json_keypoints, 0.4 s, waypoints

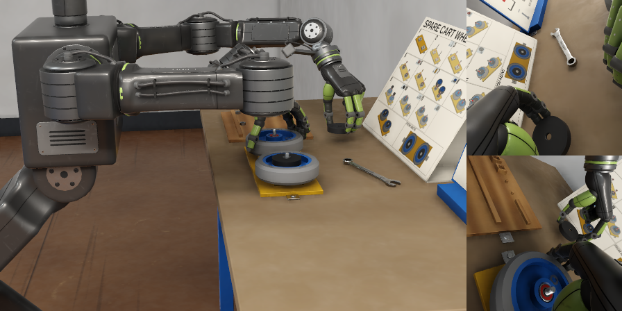R 428 104 31, 5 5 -100, 79 61 7, 96, tips 15 -27 116, 21 111 122, 4 109 124, -13 105 121, -28 102 103. L 591 194 36, 0 -1 -100, -50 87 0, 51, tips 15 -14 125, 24 -80 125, 6 -80 125, -10 -43 56, -22 -42 51. Base. Camera 200 -1458 508, 8 95 -31, 100 -9 -2
{"right": {"points": [421.6, 98.8, 150.8, 382.2, 69.2, 27.0, 474.1, 139.5, 35.3], "thumb": [15.5, -26.9, 115.8], "index": [21.4, 111.0, 121.7], "middle": [3.8, 109.3, 123.8], "ring": [-12.9, 105.1, 121.4], "little": [-28.2, 102.4, 103.0]}, "left": {"points": [591.6, 194.6, 155.6, 573.3, 224.9, 35.5, 609.0, 163.0, 35.7], "thumb": [14.8, -13.5, 124.6], "index": [23.7, -80.3, 125.3], "middle": [6.0, -79.6, 125.4], "ring": [-10.1, -43.3, 55.9], "little": [-22.1, -42.2, 50.7]}, "base": [0.0, 0.0, 0.000]}

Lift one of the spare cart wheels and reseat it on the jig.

{"right": {"points": [421.7, 98.5, 149.6, 381.3, 69.4, 26.0, 474.1, 138.6, 33.8], "thumb": [14.7, -6.0, 122.7], "index": [20.3, 88.3, 128.5], "middle": [4.0, 95.4, 126.7], "ring": [-12.0, 99.4, 122.3], "little": [-28.3, 99.5, 104.9]}, "left": {"points": [591.5, 194.7, 155.7, 576.7, 219.0, 35.6, 605.5, 168.9, 35.8], "thumb": [15.4, -26.4, 123.5], "index": [23.0, -73.8, 124.6], "middle": [6.0, -74.1, 124.4], "ring": [-10.3, -43.1, 55.7], "little": [-21.6, -41.8, 51.0]}}
